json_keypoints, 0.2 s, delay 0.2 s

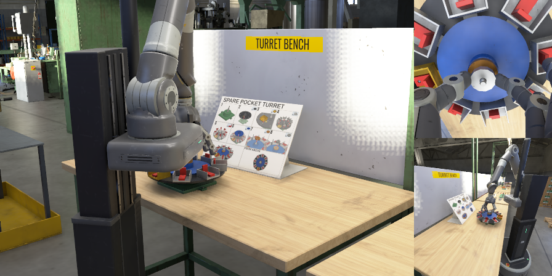R 26 400 985, 0 0 -100, 77 63 0, 32, tips 0 -28 175, 30 95 176, 0 26 177, -30 95 176. Base. Camera 547 -1275 1450, -25 94 -23, 97 25 -3
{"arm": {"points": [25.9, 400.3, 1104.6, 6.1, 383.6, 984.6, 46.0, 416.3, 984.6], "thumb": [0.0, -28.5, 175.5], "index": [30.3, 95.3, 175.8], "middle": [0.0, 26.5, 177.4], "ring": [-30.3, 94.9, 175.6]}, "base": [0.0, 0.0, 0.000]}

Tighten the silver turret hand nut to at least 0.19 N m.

{"arm": {"points": [25.6, 400.1, 1105.6, 7.9, 402.8, 985.5, 44.2, 397.3, 985.6], "thumb": [0.0, -15.6, 171.5], "index": [30.3, 94.9, 176.0], "middle": [0.0, 7.0, 170.8], "ring": [-30.3, 94.5, 175.8]}}
